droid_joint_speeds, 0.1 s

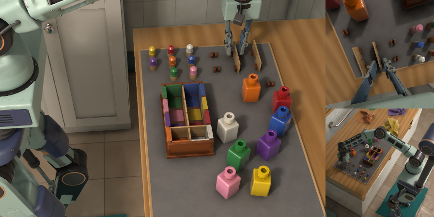R joints 0 65 38 67 -41 60 -49, 621 217 47, 0 0 -100, -100 -1 0, 24. Torso joints 416. Base. Camera 333 -857 1037, 5 65 -76, 100 -8 0

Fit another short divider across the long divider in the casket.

[-0.01, 0.00, -0.01, 0.00, 0.01, 0.00, 0.04, 1.00, 0.000, 0.000, 0.000, 0.00]
